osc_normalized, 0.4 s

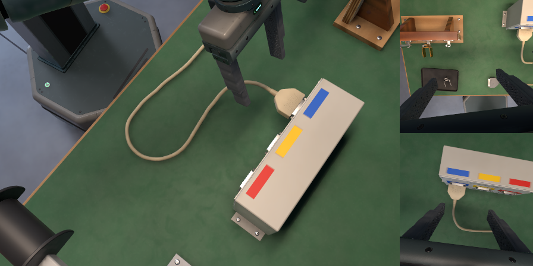R 745 -137 179, 28 -4 -96, -11 -99 1, 93. L 730 135 287, 0 0 -100, 0 -100 0, 128. Camera 829 -409 715, -21 24 -95, 87 49 -7

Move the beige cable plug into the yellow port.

[0.152, 0.119, -0.281, -0.003, -0.039, -0.024, -0.31, 0.000, 0.002, 0.000, 0.000, 0.000, 0.000, -1.00]
